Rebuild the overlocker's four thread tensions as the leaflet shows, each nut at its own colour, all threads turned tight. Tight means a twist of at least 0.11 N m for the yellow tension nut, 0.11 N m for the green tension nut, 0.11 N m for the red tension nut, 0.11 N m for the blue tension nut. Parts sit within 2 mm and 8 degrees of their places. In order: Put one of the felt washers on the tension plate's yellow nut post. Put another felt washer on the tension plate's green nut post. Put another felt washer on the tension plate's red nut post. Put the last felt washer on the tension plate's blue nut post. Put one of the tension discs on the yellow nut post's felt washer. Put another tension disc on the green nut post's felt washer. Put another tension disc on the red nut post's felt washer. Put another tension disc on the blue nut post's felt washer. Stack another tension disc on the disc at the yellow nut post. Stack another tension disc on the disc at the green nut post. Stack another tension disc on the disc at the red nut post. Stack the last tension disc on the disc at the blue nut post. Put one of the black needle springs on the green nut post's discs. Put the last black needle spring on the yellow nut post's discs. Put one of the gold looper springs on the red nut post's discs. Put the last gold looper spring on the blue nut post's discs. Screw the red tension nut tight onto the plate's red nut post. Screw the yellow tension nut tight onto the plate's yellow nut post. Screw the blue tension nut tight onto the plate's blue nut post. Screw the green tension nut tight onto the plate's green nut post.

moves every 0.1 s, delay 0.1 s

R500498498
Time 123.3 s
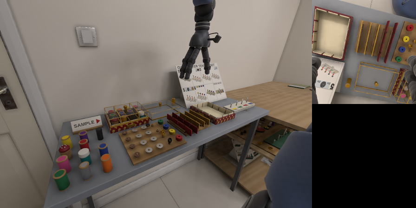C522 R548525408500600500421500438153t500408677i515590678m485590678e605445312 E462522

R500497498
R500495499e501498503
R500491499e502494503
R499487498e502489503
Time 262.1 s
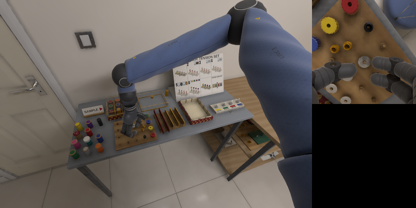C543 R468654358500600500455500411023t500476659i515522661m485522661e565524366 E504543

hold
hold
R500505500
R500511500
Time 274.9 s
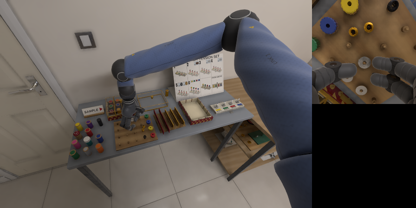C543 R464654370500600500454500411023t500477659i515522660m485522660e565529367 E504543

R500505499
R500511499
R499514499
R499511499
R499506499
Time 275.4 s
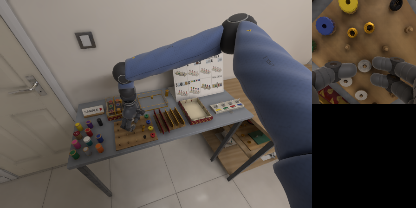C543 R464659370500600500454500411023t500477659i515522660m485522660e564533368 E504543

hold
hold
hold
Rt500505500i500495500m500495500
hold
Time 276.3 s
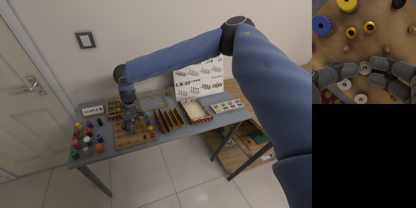C543 R464660370500600500454500411014t500481659i515517660m485517661e564533368 E504543

Rt500503497i500498498m500497498
Rt500503498i500498499
R499495499
R499488499
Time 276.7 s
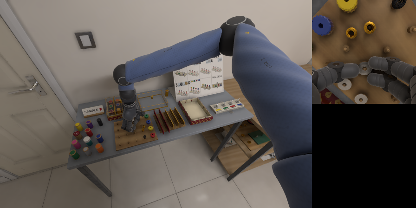C543 R464660370500600500454500411012t500482658i515516659m485516660e564533368 E504543

R503478501i500498499
R511470503e513474494
R524470506e520460490
R539478510e532467489
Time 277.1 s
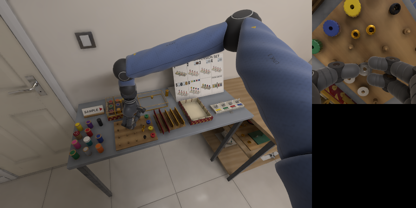C543 R468650371500600501454500411012t500482658i515516659m485516660e569522365 E504543

R550487514e545482489
R554496515e549495490
R554499516e548498489
R554500515e546500488
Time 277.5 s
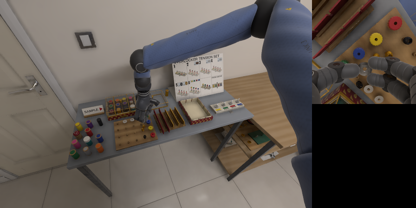C543 R488646377500600500454500411012t500482658i515516659m485516660e589516360 E504543

R554499514e546500486
R553498515e545498484
R553498515
R554499515
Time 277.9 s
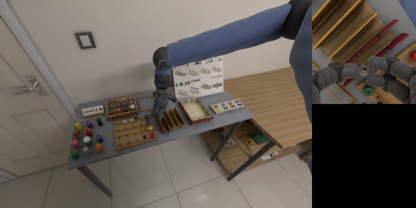C543 R511646384499600500454500411012t500482658i515516659m485516660e608515354 E504543

R554499515
R554499515
R554499515
R554499515
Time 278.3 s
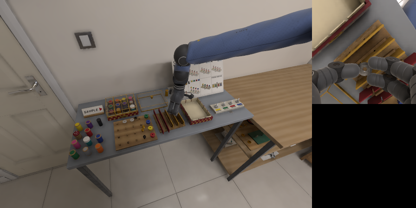C543 R534646390499600500455500411012t500482658i515516659m485516660e625517345 E504543

R553498515
R553498515
R554499515
R554499515
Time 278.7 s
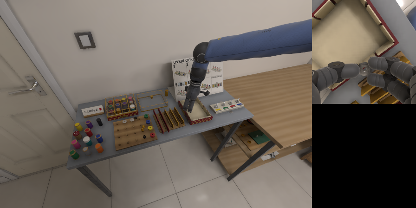C543 R557646397499600500455499411012t500482658i515516659m485516660e639518336 E504543

R554498515e523501481
R554498515e521500482
R553498514e519503484
R554499515e518505485
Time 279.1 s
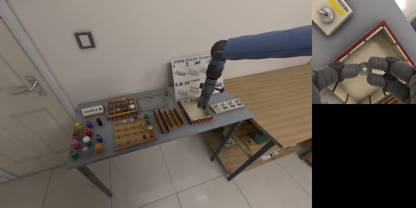C543 R579646404499600499454499411012t500482658i515516659m485516660e648519328 E504543

R554499515e516505486
R554498515e513503488
R551498514
R546499513
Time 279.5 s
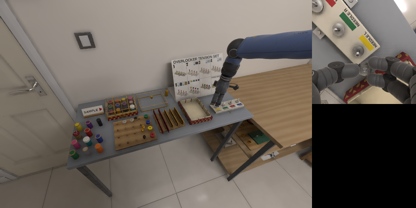C543 R602647410499600499454499411012t500482658i515516659m485516660e654520322 E504543

R536501509
R524503506
R513503504
hold
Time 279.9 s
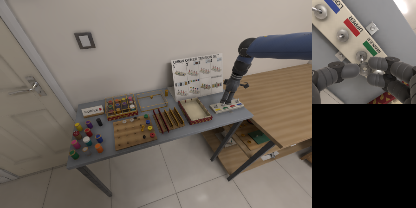C543 R616648414499600499454499411012t500482658i515516659m485516660e656522321 E504543

R499498500501500499500
hold
R499498499
R500499498
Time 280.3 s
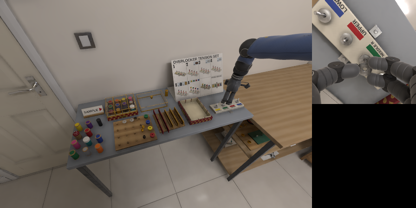C543 R617648415500600500454500411012t500482658i515516659m485516660e657522321 E504543

R500500497
R500501497
R499502498
R499503499
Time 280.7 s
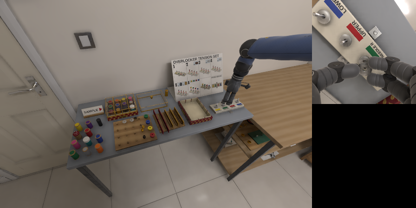C543 R617649414500600500454500411012t500482658i515516659m485516660e657522320 E504543

R499504499
R499504499
R499504499
R500505499e501511502
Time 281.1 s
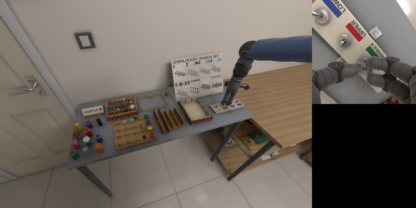C543 R617651414500600500454500411012t500482658i515515659m485516659e657524321 E504543

R500505499e503515501
R500504498e503514501
R500503499
R499504499
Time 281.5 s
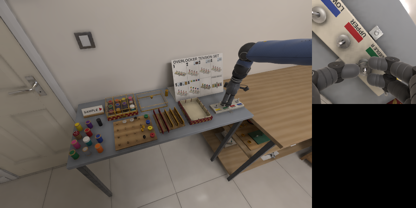C543 R617653414500600500455500411012t500482658i515515659m485516660e658527321 E504543

R499498499
R500495499
hold
hold
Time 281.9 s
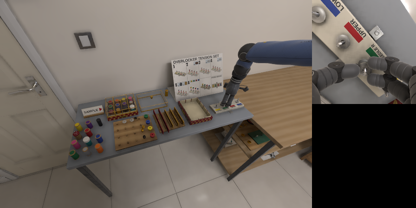C543 R617653414500600500454500411011t500482658i515515659m485516660e658527321 E504543

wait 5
R499499499
R499502499
R499504499
R499504499
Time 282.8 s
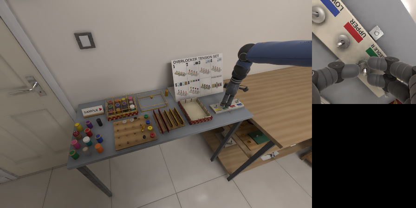C543 R617655414500600500454500411011t500482658i515514659m485516660e658528321 E504543

R500504499
R500504499m500498500
hold
hold
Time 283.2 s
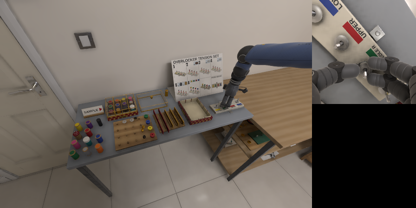C543 R617657414500600500454500411011t500482658i515515659m485516660e658529321 E504543

Rt500502499
Rt500503499i500499500m500497499
Rt500502499m500498499
Rt500501500m500499500
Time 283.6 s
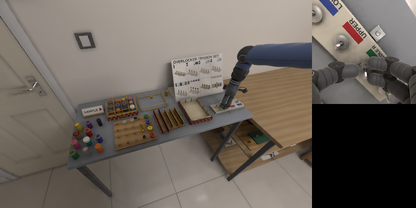C543 R617657414500600500454500411011t500482658i515514659m485516661e658529321 E504543

Rt500499500i500501500m500501500
Rt500497500i500503500m500502500
Rt500496500i500504500m500504500
Rt500496500i500505500m500505500
